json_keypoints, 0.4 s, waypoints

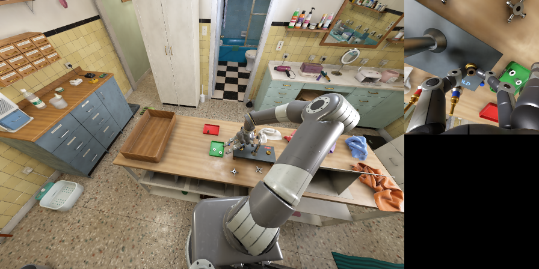R 563 -176 96, 0 0 -100, -19 98 0, 19, tips 0 -22 176, 30 125 157, 0 20 179, -30 124 157. Base. Camera 16 152 925, 63 -4 -77, -7 -100 0
{"arm": {"points": [562.9, -175.4, 215.7, 566.8, -194.5, 95.8, 559.3, -156.7, 95.7], "thumb": [0.0, -22.1, 175.9], "index": [30.3, 124.5, 157.0], "middle": [0.0, 19.7, 178.6], "ring": [-30.3, 123.9, 157.2]}, "base": [0.0, 0.0, 0.000]}

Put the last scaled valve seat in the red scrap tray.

{"arm": {"points": [563.1, -175.5, 223.8, 565.3, -186.4, 103.8, 561.0, -165.1, 103.7], "thumb": [0.0, -15.5, 173.5], "index": [30.3, 115.9, 164.0], "middle": [0.0, 8.9, 174.7], "ring": [-30.3, 116.2, 163.4]}, "base": [0.1, 0.0, 0.000]}
